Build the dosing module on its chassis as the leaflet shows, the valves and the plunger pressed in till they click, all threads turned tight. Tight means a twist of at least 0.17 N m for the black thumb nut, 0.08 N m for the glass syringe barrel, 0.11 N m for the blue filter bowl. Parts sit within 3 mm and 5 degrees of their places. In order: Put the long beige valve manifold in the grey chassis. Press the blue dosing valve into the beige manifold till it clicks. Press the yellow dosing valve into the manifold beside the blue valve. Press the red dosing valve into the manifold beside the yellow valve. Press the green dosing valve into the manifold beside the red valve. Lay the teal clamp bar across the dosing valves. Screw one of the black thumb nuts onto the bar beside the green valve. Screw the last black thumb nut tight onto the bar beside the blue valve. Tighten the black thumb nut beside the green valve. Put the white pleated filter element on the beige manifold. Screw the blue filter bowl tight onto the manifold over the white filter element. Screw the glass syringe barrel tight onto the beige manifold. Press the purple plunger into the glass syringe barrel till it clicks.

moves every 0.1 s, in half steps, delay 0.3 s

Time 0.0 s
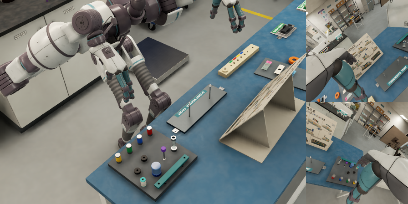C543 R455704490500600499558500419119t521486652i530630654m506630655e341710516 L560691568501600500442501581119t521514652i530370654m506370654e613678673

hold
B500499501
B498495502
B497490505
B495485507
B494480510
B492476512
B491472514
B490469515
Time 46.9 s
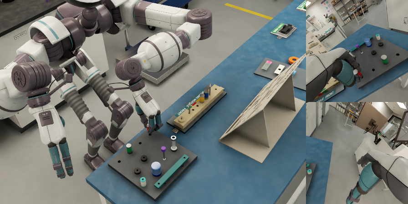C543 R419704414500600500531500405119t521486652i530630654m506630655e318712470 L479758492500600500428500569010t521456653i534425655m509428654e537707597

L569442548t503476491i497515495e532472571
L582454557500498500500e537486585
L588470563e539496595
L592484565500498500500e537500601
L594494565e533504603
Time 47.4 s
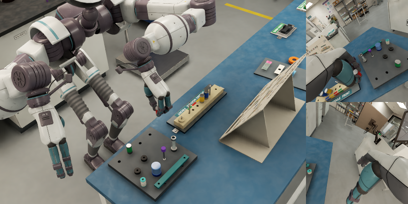C543 R419704414500600500531500405119t521486652i530630654m506630655e318712470 L493742501500600500428500569009t521456653i534425655m509428654e544699612

L594504565502496500500
L592514565
L586526561e519526593
L576542554500498500500e515526589
L559554540
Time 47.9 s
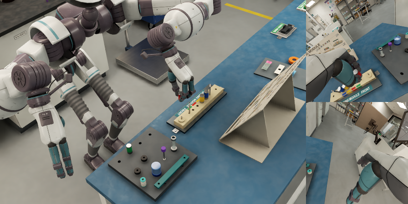C543 R419704414500600500531500405119t521486652i530630654m506630655e318712470 L517741518500600500426500568009t521456653i534425655m509428654e552702637

L539560525
L520554513
L510542504
L502528502
L500516500
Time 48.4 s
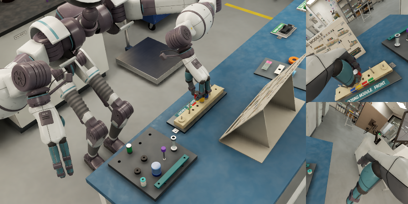C543 R419704414500600500531500405119t521486652i530630654m506630655e318712470 L530754527500600500426500567009t521456653i534425655m509428654e554710652

hold
L500502500t502477491i497516494
hold
hold
hold
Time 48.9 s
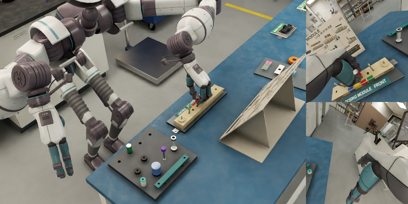C543 R419704414500600500531500405119t521486652i530630654m506630655e318712470 L531758528500600500426500567009t521456653i534425655m509428654e554712653

L500504500
L498508500
L498512500
L500510500
L500508500e500498502
L500508502e500498502
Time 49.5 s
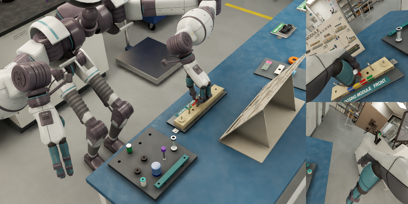C543 R419704414500600500531500405119t521486652i530630654m506630655e318712470 L530759528500600500426500567009t521456653i534425655m509428654e554713653

Le500500502
hold
hold
hold
L500512500
